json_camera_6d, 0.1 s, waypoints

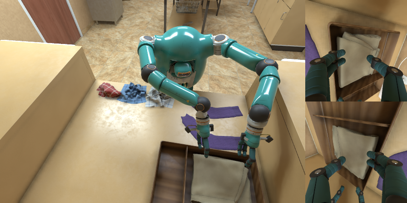R 250 236 768, 14 95 29, 4 -30 95, 51, tips 0 -34 146, 12 34 146, -12 34 147. L 425 264 731, -2 92 39, -18 38 -91, 51, tips 0 35 145, 12 -34 147, -12 -34 146. Base. Camera 878, -5 -64 -77
{"right": {"position": [0.250, 0.236, 0.768], "rotation": [-0.990, 0.118, 0.080, 0.041, -0.301, 0.953], "gripper": 0.051, "thumb": [0.000, -0.034, 0.146], "index": [0.012, 0.034, 0.146], "middle": [-0.012, 0.034, 0.147]}, "left": {"position": [0.425, 0.264, 0.731], "rotation": [0.984, 0.086, -0.155, -0.177, 0.380, -0.908], "gripper": 0.051, "thumb": [0.000, 0.035, 0.145], "index": [0.012, -0.034, 0.147], "middle": [-0.012, -0.034, 0.146]}, "base": [0.000, 0.000, 0.000]}

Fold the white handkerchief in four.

{"right": {"position": [0.251, 0.207, 0.756], "rotation": [-0.990, 0.117, 0.081, 0.042, -0.302, 0.952], "gripper": 0.060, "thumb": [0.000, -0.039, 0.146], "index": [0.012, 0.038, 0.147], "middle": [-0.012, 0.038, 0.147]}, "left": {"position": [0.427, 0.235, 0.718], "rotation": [0.983, 0.089, -0.158, -0.180, 0.378, -0.908], "gripper": 0.059, "thumb": [0.000, 0.039, 0.145], "index": [0.012, -0.038, 0.147], "middle": [-0.012, -0.038, 0.146]}, "base": [0.000, 0.000, 0.000]}
